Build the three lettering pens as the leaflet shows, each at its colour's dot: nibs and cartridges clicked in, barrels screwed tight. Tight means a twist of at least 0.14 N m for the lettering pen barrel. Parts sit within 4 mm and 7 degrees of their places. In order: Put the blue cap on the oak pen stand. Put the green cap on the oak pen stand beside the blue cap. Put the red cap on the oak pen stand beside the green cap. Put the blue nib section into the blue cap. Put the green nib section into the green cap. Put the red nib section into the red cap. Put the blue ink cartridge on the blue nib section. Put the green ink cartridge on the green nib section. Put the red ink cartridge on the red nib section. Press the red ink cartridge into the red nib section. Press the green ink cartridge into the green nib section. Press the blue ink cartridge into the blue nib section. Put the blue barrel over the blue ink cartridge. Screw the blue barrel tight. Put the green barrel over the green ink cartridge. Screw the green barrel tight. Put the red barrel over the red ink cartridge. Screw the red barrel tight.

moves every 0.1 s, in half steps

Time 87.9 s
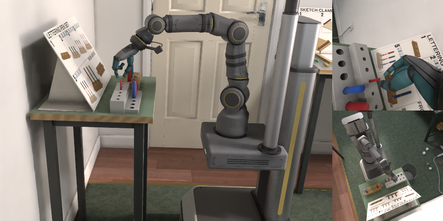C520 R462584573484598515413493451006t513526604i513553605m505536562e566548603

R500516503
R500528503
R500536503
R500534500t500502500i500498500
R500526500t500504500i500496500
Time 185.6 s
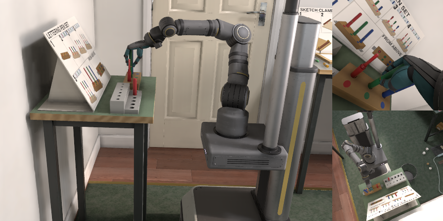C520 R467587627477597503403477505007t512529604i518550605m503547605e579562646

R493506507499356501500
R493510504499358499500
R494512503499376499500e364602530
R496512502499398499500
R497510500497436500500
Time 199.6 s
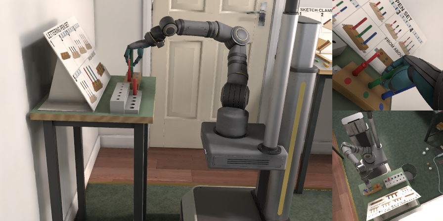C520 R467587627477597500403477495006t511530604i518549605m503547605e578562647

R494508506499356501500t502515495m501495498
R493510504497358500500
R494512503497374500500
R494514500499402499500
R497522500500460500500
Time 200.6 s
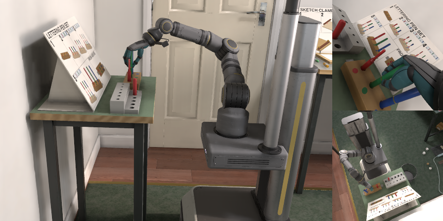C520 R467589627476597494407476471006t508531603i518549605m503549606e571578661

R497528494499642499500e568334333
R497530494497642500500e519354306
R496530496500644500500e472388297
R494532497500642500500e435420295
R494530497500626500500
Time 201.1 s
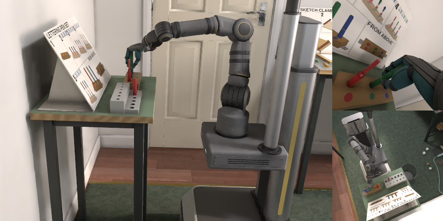C520 R467589627481597515426475562006t508531603i519549605m504549606e575550625

R494528497500602500500
R496520499501566499500
R497508500501532499500
R497502503501490499500
R500498506499452499500
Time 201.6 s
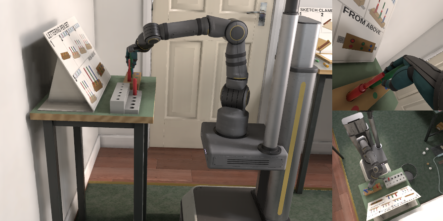C520 R467589626487597521448475582006t507531603i518549605m504549606e566548605

R500500506499412499500e567516644
R502500507499384499500
R503500506500366500500t505513495i499491496
R502500507500360500500t504515494i499490496e536600692
R499500507499358501500
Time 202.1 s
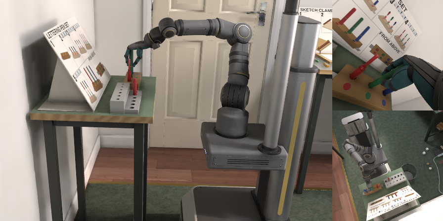C520 R467588627477597505404477515006t509531603i519550605m504549606e579557639

R496504507499358501500
R494506506499356501500t504514495
R493512504499358499500
R494512503499374499500
R496516502499402499500
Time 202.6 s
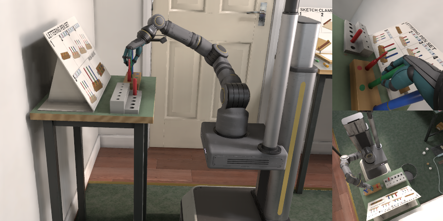C520 R467588627484597483433477429006t509531603i519549605m504549606e561585663

R499520499499460501500e455532501
R501524499500520500500e527506509
R503528497500576500500
R503530497501612499500
R501530496500630500500
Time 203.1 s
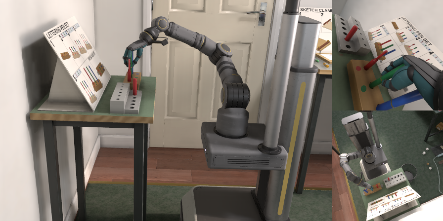C520 R467589627478597489416476451006t507531603i519549605m504549606e565584663

R501530496500638500500e615342385
R500532494499638499500e572338343
R497532494499640499500e525354314
R494532494499640499500
R493532496500634500500
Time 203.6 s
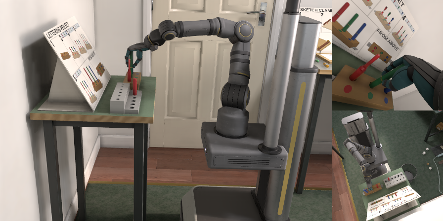C520 R467589627478597510413475542005t506531603i519549605m504549606e579554634

R494532497500598500500
hold
R497532503501522499500
hold
hold
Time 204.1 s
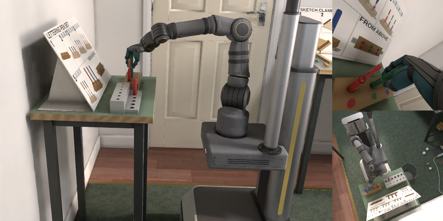C520 R467589626481597518431474568005t506531603i519548605m504549606e572548618

hold
hold
hold
hold
R496532504500526497500
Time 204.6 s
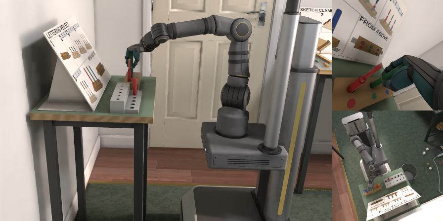C520 R467589626482597518431474568005t506531603i519548605m504549606e572548617

R496532504499546499500
R496532502500546497500
hold
hold
hold
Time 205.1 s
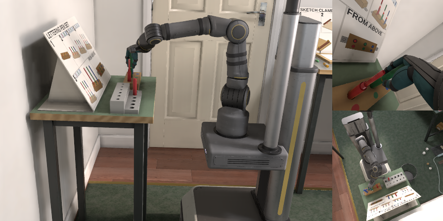C520 R467589626486597521447475581005t506531603i519548605m504550606e567547607

hold
hold
hold
hold
hold
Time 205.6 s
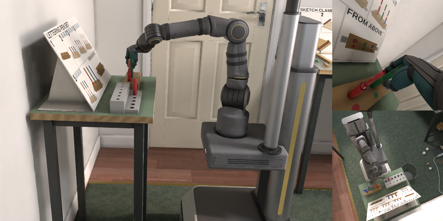C520 R467589626486597521447475581005t506531603i519548605m504550606e567547607

R497522506
R497516506t506510497i498493497m500494497
R497508506t502503499i499498499m500498499
R499504504t500499500i500501500m500501500
R499502504500502500500t500499500i501501500m500501500
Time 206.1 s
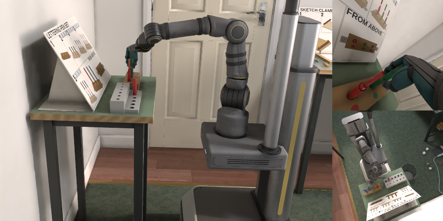C520 R467589626487597521447476581008t505530603i519549605m503551606e567547607

R499500504t500499500i501502500m500502500
R499498504501498501500t501498500i500502500m500502500
R500494503501492501500t502494500i500506500m500507499
R500488503500484500500t505493501i499507500m500507499
R500486503500478500500t505495501i499504500m500505499
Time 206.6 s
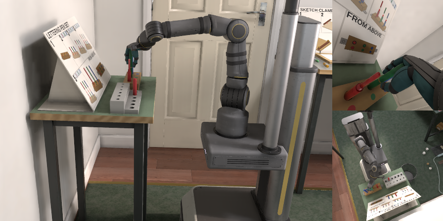C520 R467587627485597520443475578021t508523604i519556605m503557605e568547609

R499488501t505497501m500501500
R500496500500490500500i499500501
hold
hold
hold
R499482501
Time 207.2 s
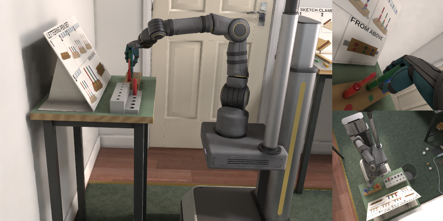C520 R467585626484597519438475575023t512521604i518557606m503558606e570548614

R499458501e498500490
R499434501e497498486
R500426497e495498482
R504430482501498499500
R505442466500494497500i500501499
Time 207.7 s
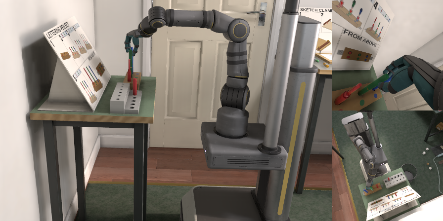C520 R467573626484597519438475575023t512521604i518557606m503558606e569547611

R506462459498482496500
R506482459498470493500i500501500
R508494463498460493500
R506500462498456490500
R506500459497454492500
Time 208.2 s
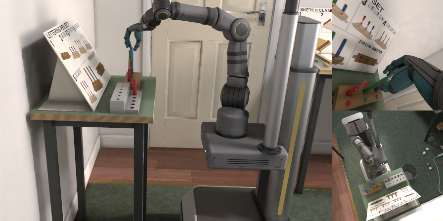C520 R469567617485598515423479561024t512521604i518558606m503558606e571548616

R506502453497454489500
R507502449497454492500
R509504445497456489500e502506518
R510504443496456490500e499504516
R510502443497456489500
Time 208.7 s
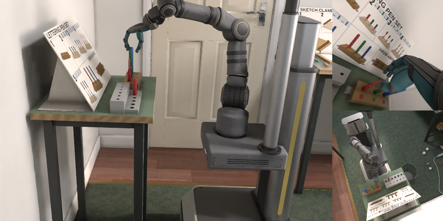C520 R470568606488599509407486533024t512521604i518558606m503558606e571549622

R507502443497454492500
R509504445497454492500
R507506446496454490500
R509508447497456489500
R507512452497456489500
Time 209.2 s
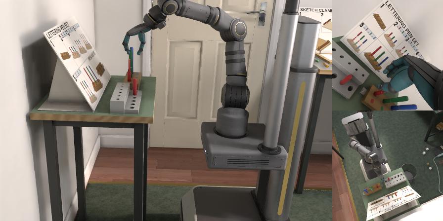C520 R472568594493600504400493501024t512521604i518558606m503558606e569550625

R506516456498456490500
R505522460497454492500
R505530463497456492500
R505552460497466492500
R506574459497480494500
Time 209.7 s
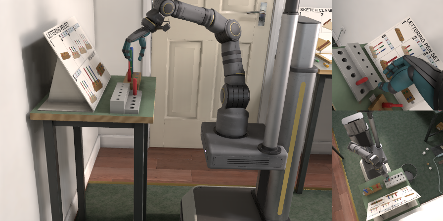C520 R474573585499600501404499471024t512521604i518558606m503558606e564552629

R505584466
R502578480
R501554493
hold
hold
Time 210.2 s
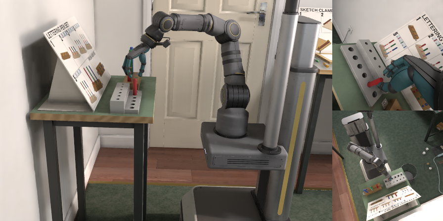C520 R474586581500600501406500467024t512521604i518558606m503557606e565553631

R500504500
hold
hold
R499516501500498500500
R499528501
R497536503
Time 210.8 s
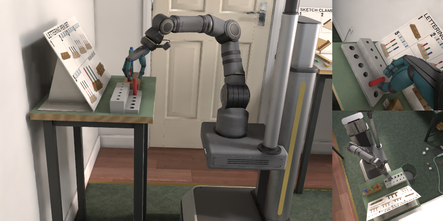C520 R474588581500600501406500467024t512521604i518558606m503557606e565553631

R499532501t501503500i500496500m500497500e504498498
R499524501t501505500i500494500m500494500e504498496
R499516501i500494500
Rt500504500i500494500m500494500
Rt500504500i500494500m500494500
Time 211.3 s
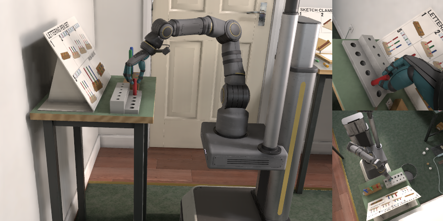C520 R474592581500600500406500466012t513526604i518551606m503551606e566553631

Ri500494499m500494499
Rt500499500i500499499m500494499
Rt500504499i500496499m500499499
Rt501510497i499495498m500499499
Rm500500499
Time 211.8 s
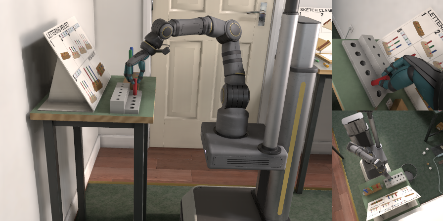C520 R474592581500600501406500467008t513527604i518548605m503548605e566553631

Ri499495498m500498499
Rm500497499
hold
R500492500
R500472500
R500446500
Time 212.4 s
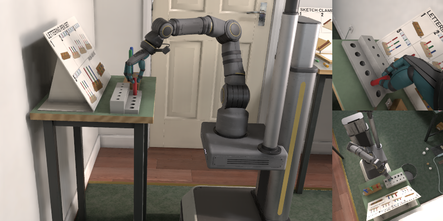C520 R474590581500600500406500467008t513528604i517548605m503548606e566553631

R500424500
R499404501
R499388504i500494498m501496498
R496382516t500509497
R491386536500498500500t500510497i500493498
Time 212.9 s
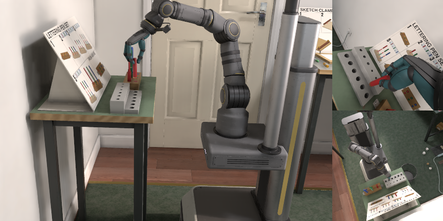C520 R474570582500600500406500467008t513528604i518548605m503548605e563552627

R485404563500496500500t500511497i499493498
R478432590500492500500
R473462610500490500500
R470486621500488500500
R472502614500490500500
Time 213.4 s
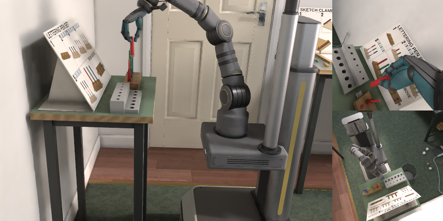C520 R470556599500600500408500461007t512528604i517547606m503548605e556554628

R475512595
R483516564501496499500
R492512534
hold
R500504503
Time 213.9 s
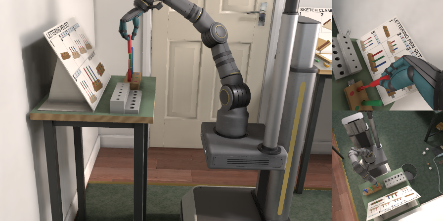C520 R467557612500600500409500458007t512528604i517547606m503548605e552557632

hold
hold
R500512500499500501500
R501522501497500506500
R500528503
R503530503497500506500
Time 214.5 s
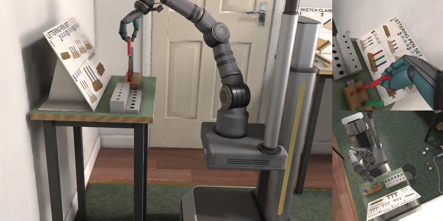C520 R467560612498600499409498458007t512528604i517547606m503548605e555557634

R501534501499494504500
R500538500497488503500
R500542500499478501500
R500544500500470500500
R500546500500464500500
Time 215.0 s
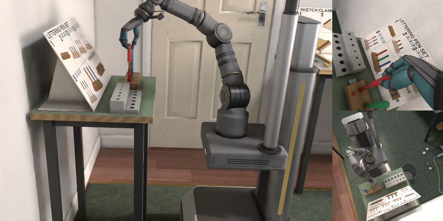C520 R467567612496600498414496449007t512528604i517547606m503548605e558559639

R500546500500460500500
R500538500500460500500
R500530500500460500500
R500520500500466500500
R500516500500474500500
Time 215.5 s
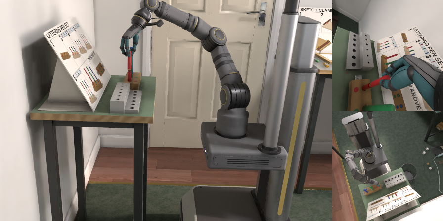C520 R467574612497600497431496427007t512528604i517547606m503548605e553564644

R500510500500484500500
hold
Rt502511496
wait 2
Rt501505499i500496499m500498499
Rt499500500i500499500m500499500
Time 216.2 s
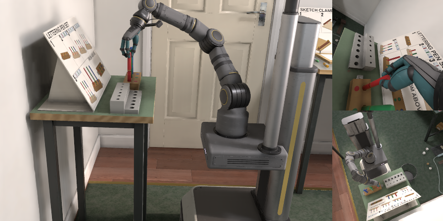C520 R467575612497600497437496423008t513527604i518548606m503549606e551566645

Rt500499500i500501500m500501500
Rt500499500i500502500m500502500
Rt500498500i500503500m500503500
Rt500497500i500503500m500503500
Rt500493500i500509499m500508500
Rt500496500i500507499
Rm500505500
